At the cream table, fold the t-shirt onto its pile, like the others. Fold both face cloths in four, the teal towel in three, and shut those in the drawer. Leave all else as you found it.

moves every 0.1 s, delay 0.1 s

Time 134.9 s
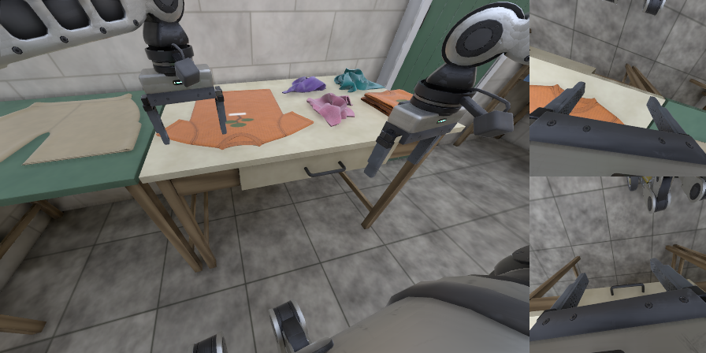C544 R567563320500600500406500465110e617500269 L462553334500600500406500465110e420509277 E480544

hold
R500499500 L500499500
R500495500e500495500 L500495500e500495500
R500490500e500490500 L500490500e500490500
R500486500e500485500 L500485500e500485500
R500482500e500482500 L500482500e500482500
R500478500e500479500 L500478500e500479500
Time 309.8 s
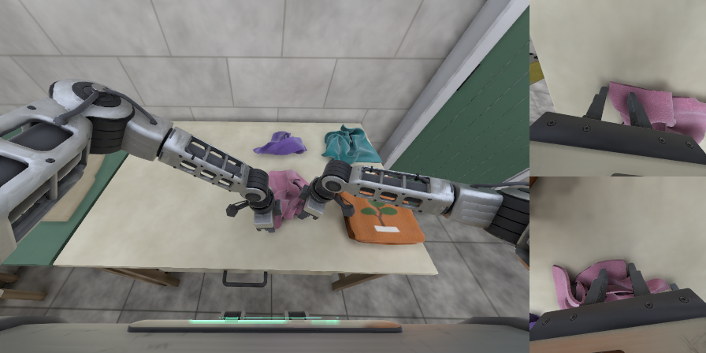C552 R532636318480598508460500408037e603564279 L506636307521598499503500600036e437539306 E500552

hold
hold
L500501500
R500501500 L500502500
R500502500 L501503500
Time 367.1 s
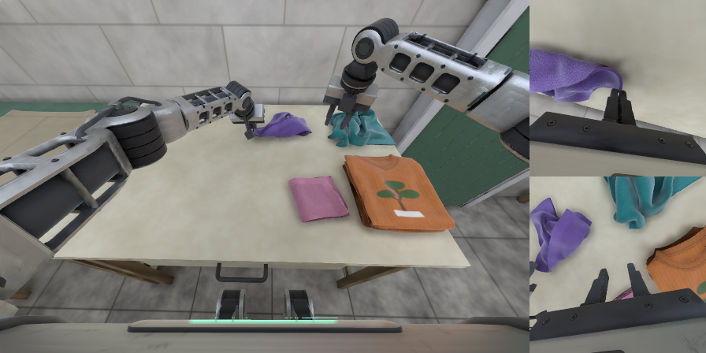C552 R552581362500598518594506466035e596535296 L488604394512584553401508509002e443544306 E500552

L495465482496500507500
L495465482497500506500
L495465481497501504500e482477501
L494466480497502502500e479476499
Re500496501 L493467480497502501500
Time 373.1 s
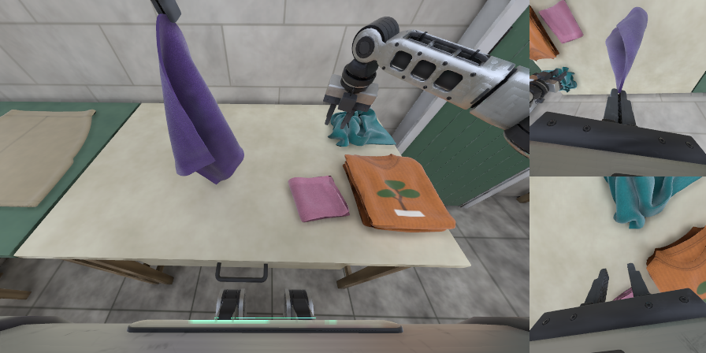C552 R552581362500598518594506466035e597534296 L467515333513593534406500535002e403500288 E500552

hold
hold
hold
hold
hold
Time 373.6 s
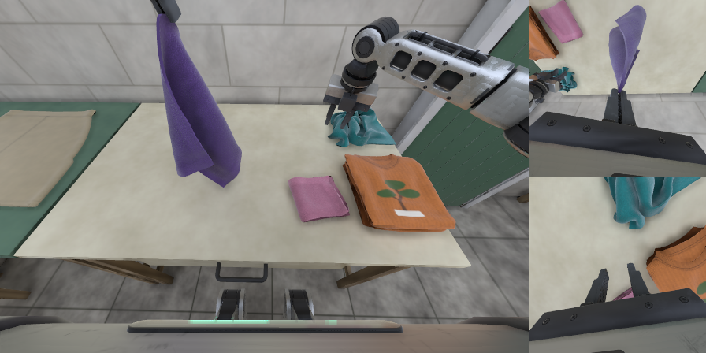C552 R552581362500598518594506466035e597534296 L467515333513593534406500535002e403500288 E500552

hold
hold
hold
hold
R498499499498503501503
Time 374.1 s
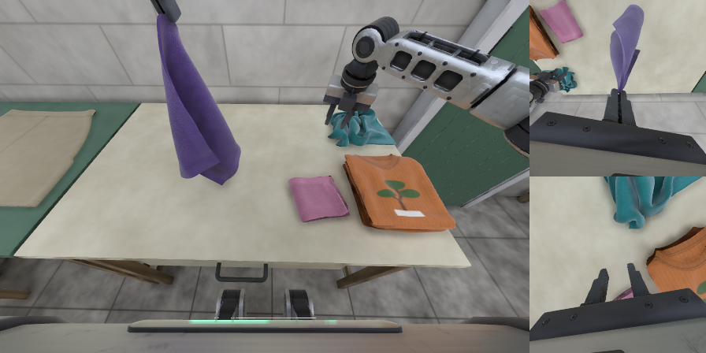C552 R552581362500598518594506466035e597534296 L467515333513593534406500535002e403500288 E500552

R495498497495506503504
R491496496493508504500
R489495494492510505500
R488495493491512506500
R488496492491512507504
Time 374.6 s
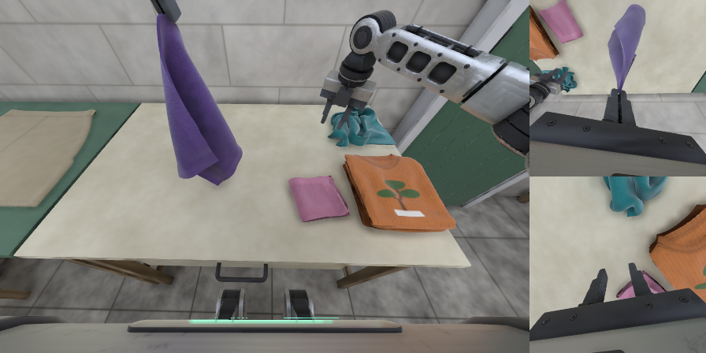C552 R548579360494600506586508450039e593534298 L467515333513593534406500535002e403500288 E500552

R487496492491512507500
R487495492491512506500
R486495491491512506500
R486495490491512506504
R485495490491511507500 L501500500
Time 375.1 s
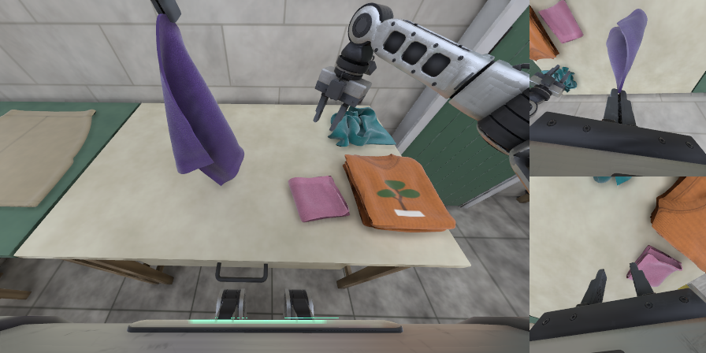C552 R540576355482598492572507431047e589535300 L467515333513593534406500535002e403500288 E500552

R484495490491511507500
R484496489491512506500
R484496489491512506504
R483495489491512507500
R483495489491512507500
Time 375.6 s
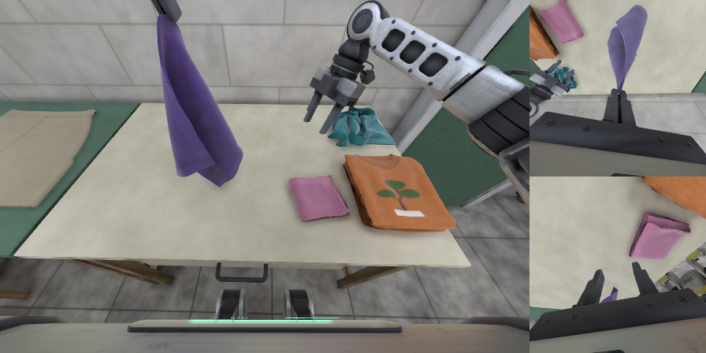C552 R531574349467593481554502416051e588537300 L467515334513593534406500535002e403500288 E500552

R483496489494511509500
R482495488496510511500
R481495487497510512500
R480495487497510513500
R480496486497510513500
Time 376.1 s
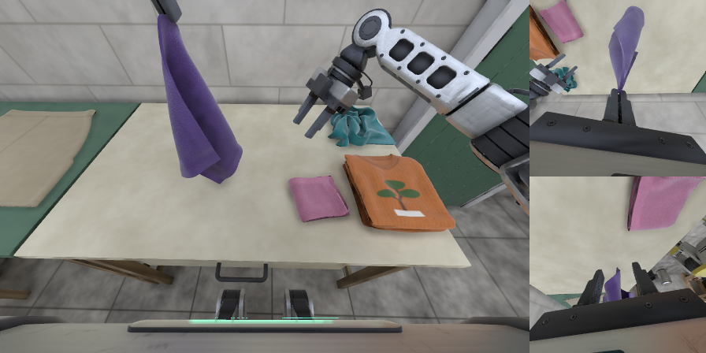C552 R521571342446582482536503407051e593543296 L467515334513593534406500535002e403500288 E500552

R480495485497510512500
R478495484497510512500e513510488
R477495484497510512500
R477496483497510512500
R477495483497510513500
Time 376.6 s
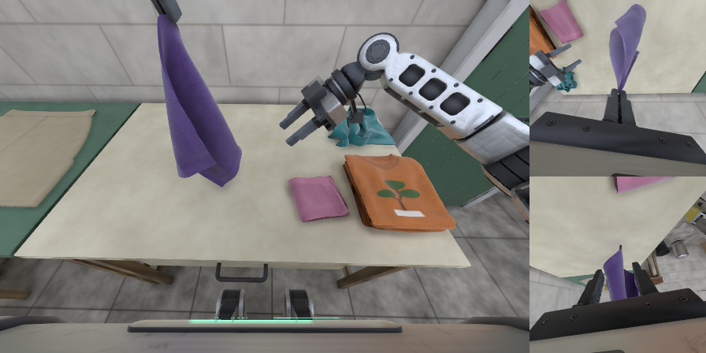C552 R510569334426567490516503401051e600550290 L467515334513593534406500535002e403500288 E500552

R476495482497510513500
R476495482497510512500
R480496486497508510500
R486497490498506507500
R493499495499503504500
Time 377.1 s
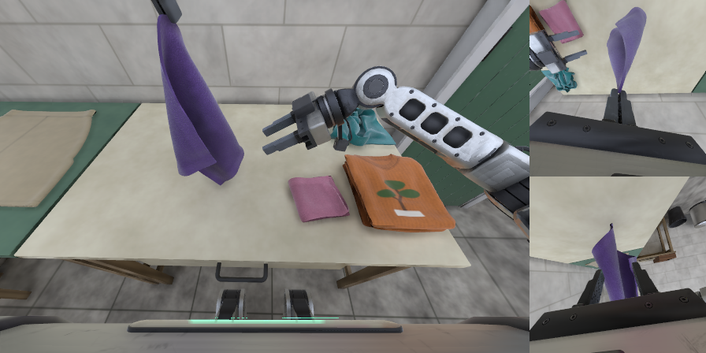C552 R499566325414551500500500400051e603556285 L467515334513593534406500535002e403500288 E500552

hold
R500500500
hold
hold
hold
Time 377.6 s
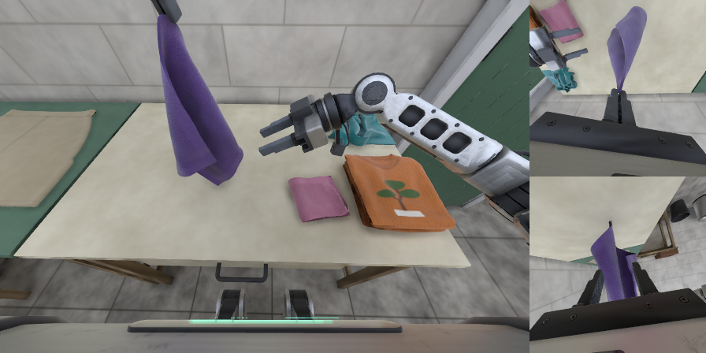C552 R498566325413550501499499400051e603557284 L467515334513593534406500535002e403500288 E500552

hold
hold
hold
hold
hold
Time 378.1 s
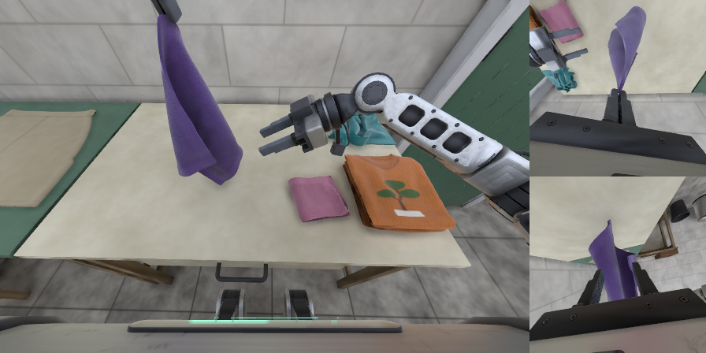C552 R498566325413550501499500400051e603557284 L467515334513593534406500535002e403500288 E500552

hold
hold
hold
hold
hold
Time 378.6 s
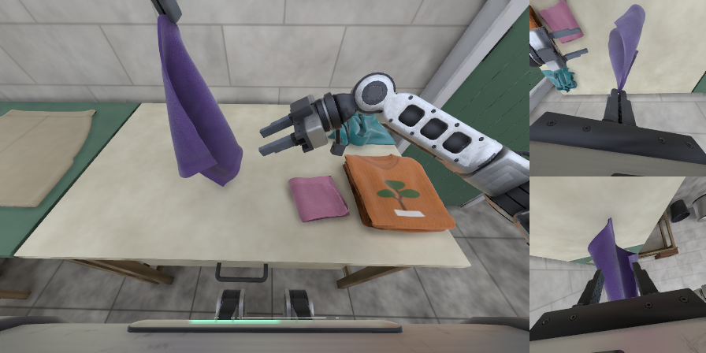C552 R498566325413550501499500400051e603557284 L467515334513593534406500535002e403500288 E500552

hold
hold
hold
hold
hold
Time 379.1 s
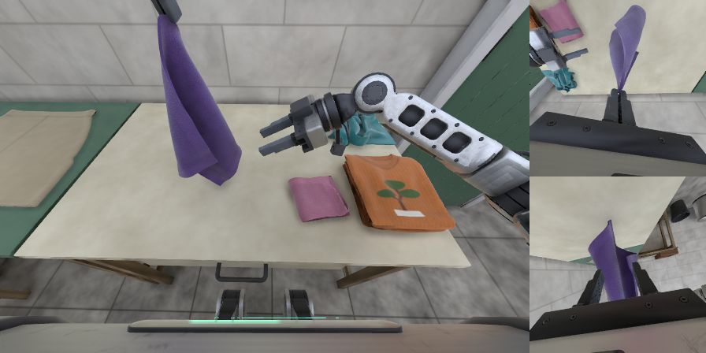C552 R498566325413550501499500400051e603557284 L467515334513593534406500535002e403500288 E500552

hold
hold
hold
hold
hold
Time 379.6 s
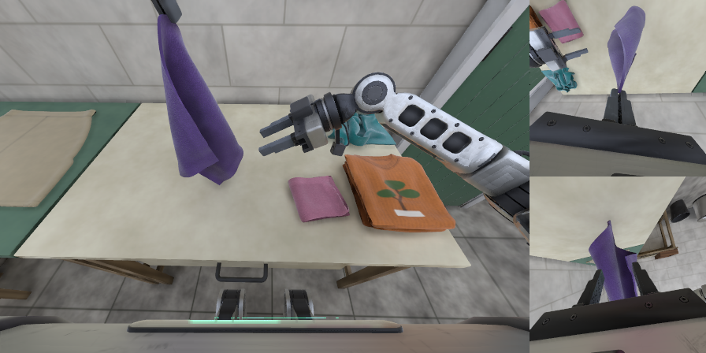C552 R498566325413550501499500400051e603557284 L467515334513593534406500535002e403500288 E500552

hold
hold
hold
hold
hold
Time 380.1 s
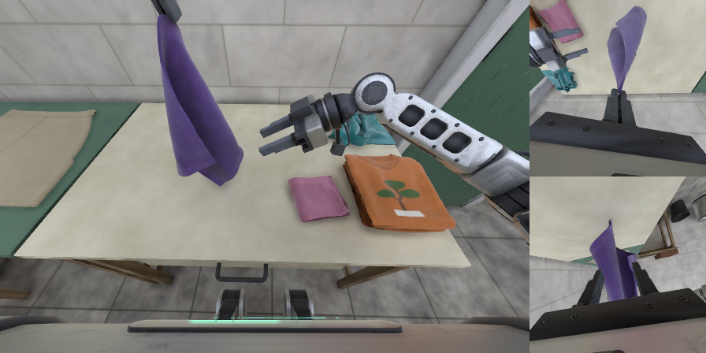C552 R498566325413550501499500400051e603557284 L467515334513593534406500535002e403500288 E500552

hold
hold
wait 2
R496501499500498502500
R490503499499495505497
R484505498499492508500
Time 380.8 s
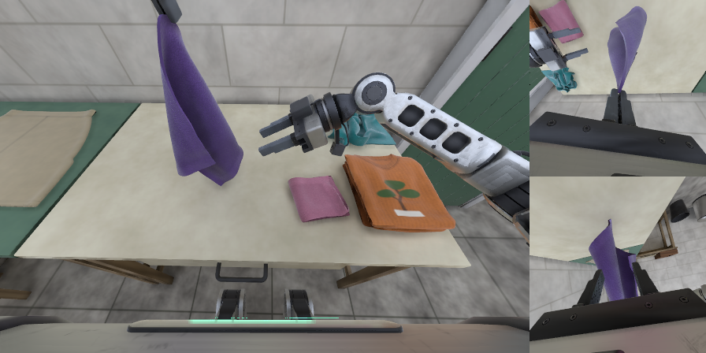C552 R497567325412548499501499400051e601559285 L467515334513593534406500535002e403500288 E500552

R481505498499490510500
R479505497498490510500
R478506496498489511496
R479506495499489511500
R479505495499490511500
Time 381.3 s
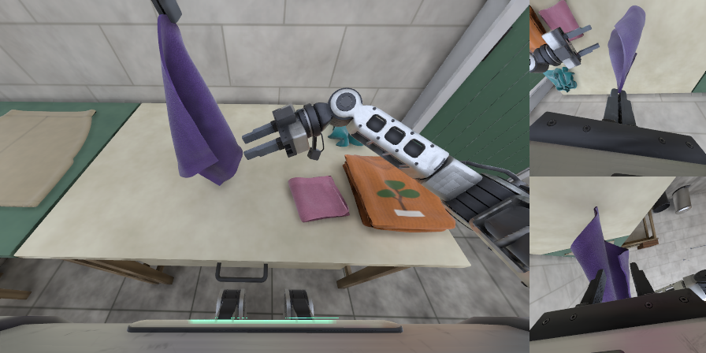C552 R486570323407531480521498402044e588569287 L467515334513593534406500535002e403500288 E500552

R479505495499491509500
R479505495499492507500e476508506
R479504495499495504500e481504505
R479504494500499502497e486503503
R479504493500500500500
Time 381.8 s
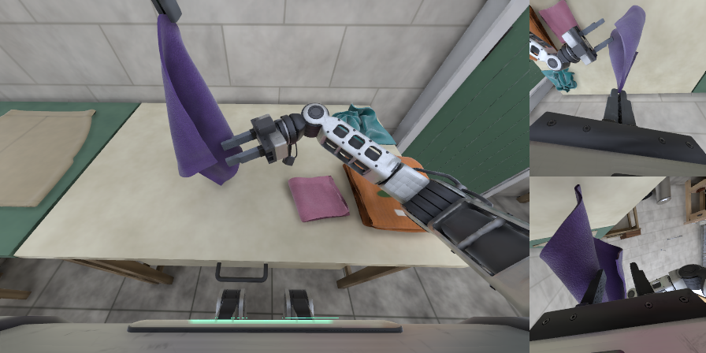C552 R475572320407518467534500406043e577573289 L467515334513593534406500535002e403500288 E500552

R480504492
R484503494
R488502495
R494501497
R498501499
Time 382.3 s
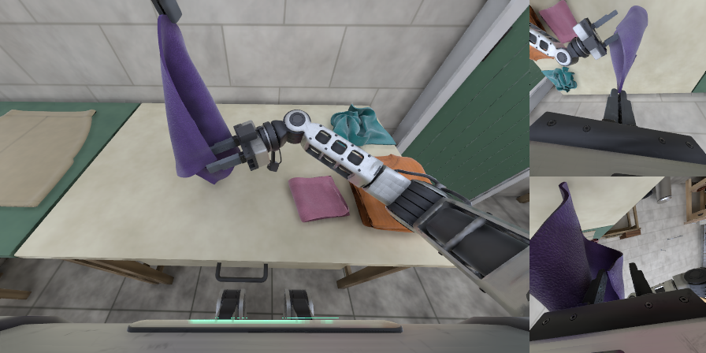C552 R466574317407518467534500406041e572574290 L467515334513593534406500535002e403500288 E500552

hold
hold
hold
hold
hold
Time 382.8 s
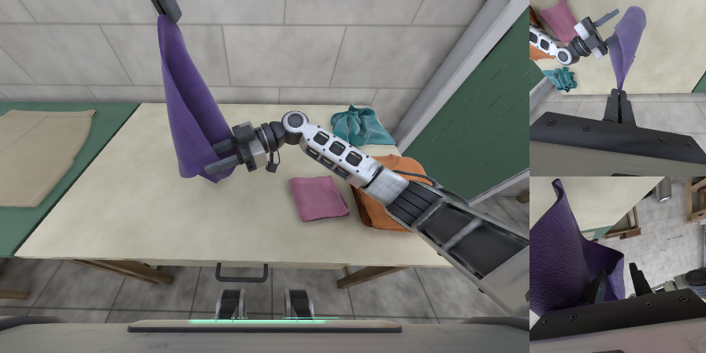C552 R466574317407518467534500406041e572574290 L467515334513593534406500535002e403500288 E500552

hold
hold
hold
hold
hold
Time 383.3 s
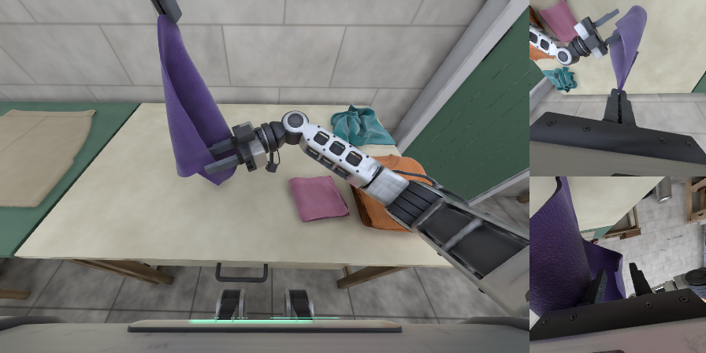C552 R466574317407518467534500406041e572574290 L467515334513593534406500535002e403500288 E500552

hold
hold
hold
hold
hold
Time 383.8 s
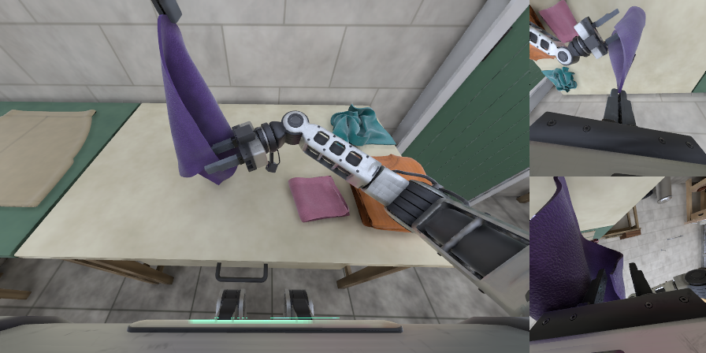C552 R466574317407518467534500406041e572574290 L467515334513593534406500535002e403500288 E500552

hold
hold
hold
hold
hold
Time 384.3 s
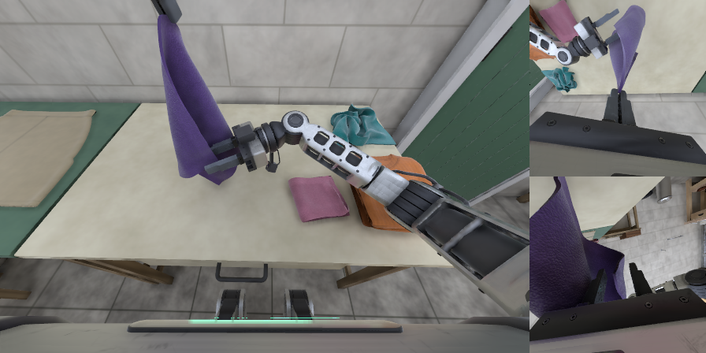C552 R466574317407518467534500406041e572574290 L467515334513593534406500535002e403500288 E500552

hold
hold
hold
hold
hold
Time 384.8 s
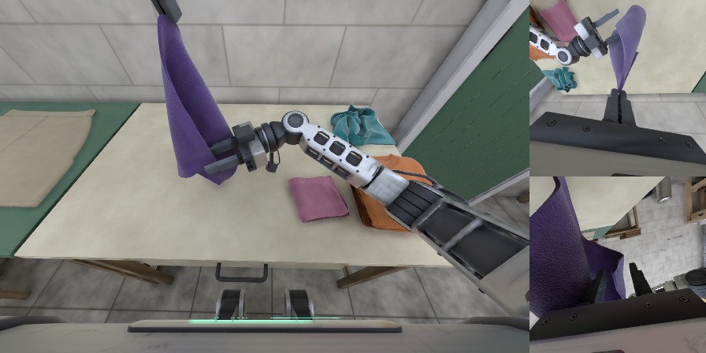C552 R466574317407518467534500406041e572574290 L467515334513593534406500535002e403500288 E500552

hold
hold
hold
hold
hold
